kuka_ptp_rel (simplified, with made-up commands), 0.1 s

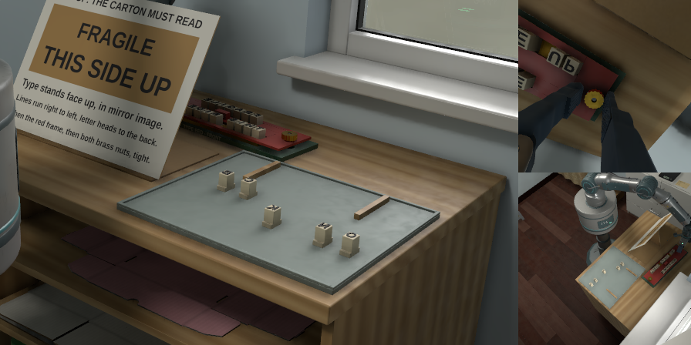R joints -33 74 55 0 50 5, 637 390 41, 1 0 -100, -46 89 0, 36. Torso joints 349. Base. Camera -241 -1151 576, 56 74 -37, 81 -58 6

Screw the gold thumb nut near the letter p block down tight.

PTP_REL {A1 0.04, A2 -0.20, A3 0.51, A4 -0.12, A5 0.01, A6 -11.27}
